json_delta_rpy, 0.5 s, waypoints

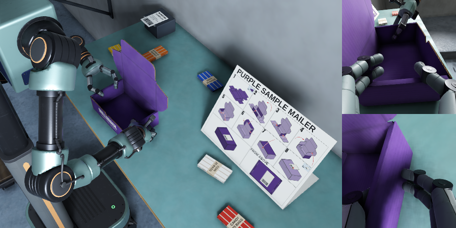R 314 -229 30, 55 49 -68, 28 -87 -40, 10, tips 0 -15 144, 12 11 145, -12 12 145. L 293 -13 87, 1 -94 -33, -99 4 -14, 49, tips 0 33 146, 12 -33 146, -12 -32 146. Base. Camera -157 -966 1150, 40 50 -77, 77 -63 0

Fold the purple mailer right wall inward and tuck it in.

{"right": {"position": {"x": 1.3, "y": 1.5, "z": -6.0}, "rotation": {"roll": 0.5, "pitch": -0.2, "yaw": 2.5}, "grip": 0.00, "thumb": {"thumb_x": 0.0, "thumb_y": 10.0, "thumb_z": -3.0}, "index": {"index_x": 0.0, "index_y": -6.7, "index_z": -1.6}, "middle": {"middle_x": 0.0, "middle_y": -7.2, "middle_z": -1.8}}, "left": {"position": {"x": 1.2, "y": 0.0, "z": -5.9}, "rotation": {"roll": 0.2, "pitch": -0.7, "yaw": 0.2}, "grip": 0.41, "thumb": {"thumb_x": 0.0, "thumb_y": 1.7, "thumb_z": 0.7}, "index": {"index_x": 0.0, "index_y": -0.3, "index_z": 0.0}, "middle": {"middle_x": 0.0, "middle_y": -0.9, "middle_z": 0.0}}, "base": {"forward": 0.0, "left": -0.3, "turn_left": 0.0}}
